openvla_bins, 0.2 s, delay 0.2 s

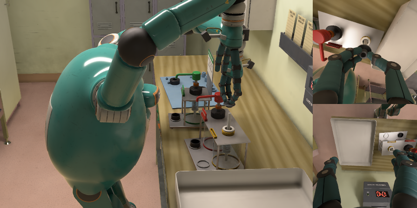R 202 -80 1136, 0 90 43, -13 -43 89, 126, tips 0 -75 146, 12 74 147, -12 74 147. L 257 -17 1408, 0 91 42, 36 39 -84, 10, tips 0 13 145, 12 -15 146, -12 -14 146. Base. Camera 868, 0 -90 -43

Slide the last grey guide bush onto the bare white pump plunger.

128 128 128 128 128 128 255 128 128 128 128 128 128 128 128 128 128 128 128 128 128 128 0 128 128 128 128 128 128 128 128 128 128 128 128
